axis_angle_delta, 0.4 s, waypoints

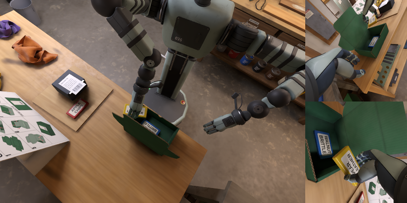R 480 -98 132, 7 -24 -97, 96 26 0, 50, tips 13 8 105, 18 71 105, 4 71 105, -10 67 102. L 418 242 160, -1 -22 -98, -76 64 -13, 26, tips 13 -20 104, 17 -59 105, 4 -59 105, -10 -59 102. Base. Camera 740 19 805, -45 -8 -89, -37 92 11

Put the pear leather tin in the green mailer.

right position: 1.6 7.8 -1.0; rotation: 0.03 -0.01 -1.00 22.1; gripper: 3.5; thumb: 0.0 3.0 -0.6; index: -0.1 -1.7 -0.2; middle: 0.0 -1.0 -0.2; ring: 0.0 -0.4 0.0
left position: 0.0 0.0 0.0; gripper: 2.7; thumb: 0.0 0.0 0.0; index: 0.0 0.0 0.0; middle: 0.0 0.0 0.0; ring: 0.0 0.0 0.0
base: 0.0 0.0 0.0
